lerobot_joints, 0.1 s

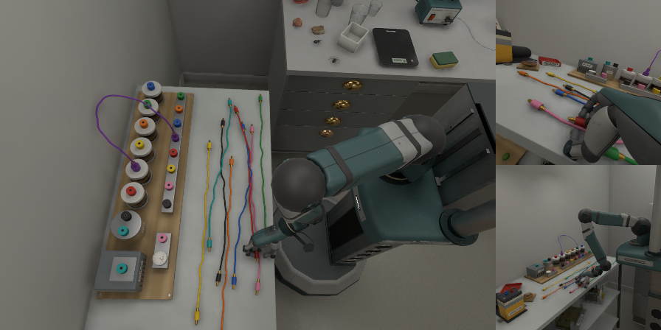R joints -27 72 135 -80 36, 388 201 0, 15 48 -87, 99 -3 15, 14, tips 18 27 106, 17 68 107, 6 44 74. Torso joints 785. Base. Camera 477 358 994, -5 -44 -90, -100 -1 6
{"j1.pos": -26.7, "j2.pos": 71.7, "j3.pos": 135.1, "j4.pos": -79.8, "j5.pos": 36.5, "grip.pos": 15, "thumb_x.pos": 17.5, "thumb_y.pos": 26.8, "thumb_z.pos": 105.7, "index_x.pos": 17.1, "index_y.pos": 68.4, "index_z.pos": 107.3, "middle_x.pos": 6.4, "middle_y.pos": 43.9, "middle_z.pos": 73.7, "t1.pos": 784.6, "forward.pos": 0.0, "left.pos": 0.0, "turn_left.pos": 0.0}

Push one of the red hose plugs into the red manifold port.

{"j1.pos": -26.0, "j2.pos": 72.2, "j3.pos": 135.2, "j4.pos": -80.5, "j5.pos": 36.3, "grip.pos": 12, "thumb_x.pos": 17.5, "thumb_y.pos": 29.8, "thumb_z.pos": 106.7, "index_x.pos": 17.1, "index_y.pos": 69.0, "index_z.pos": 107.4, "middle_x.pos": 6.4, "middle_y.pos": 44.1, "middle_z.pos": 73.6, "t1.pos": 784.3, "forward.pos": 0.0, "left.pos": 0.0, "turn_left.pos": 0.0}
